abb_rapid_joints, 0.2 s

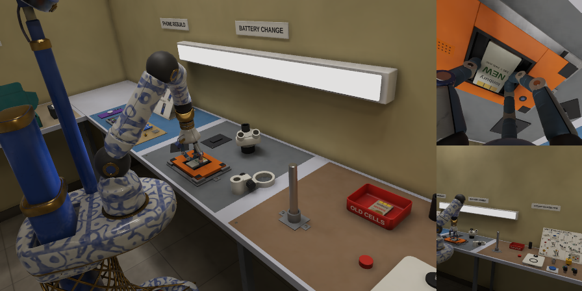R joints 6 36 58 122 -44 46 -31, 348 250 31, 1 0 -100, -35 94 -1, 30, tips 0 -57 146, 5 3 146, -5 3 146. Torso joints 467. Base. Camera 191 -1007 715, 19 87 -45, 96 -27 -12
MoveAbsJ [5.8,35.7,57.5,122.1,-44.2,46.0,-30.6], vmax, fine, tool0;
g_MoveTo 29.9;
Set_thumb [0.0,-56.9,146.4];
Set_index [4.8,3.1,146.2];
Set_middle [-5.4,3.2,146.4];
Set_torso [466.9];
Set_base [0.0,0.0,0.0];

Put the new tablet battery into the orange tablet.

MoveAbsJ [5.9,35.7,57.5,122.1,-44.2,45.8,-30.6], vmax, fine, tool0;
g_MoveTo 35.7;
Set_thumb [0.0,-30.8,143.4];
Set_index [-20.1,-11.3,125.4];
Set_middle [19.7,-11.2,125.5];
Set_base [0.0,-0.1,0.0];
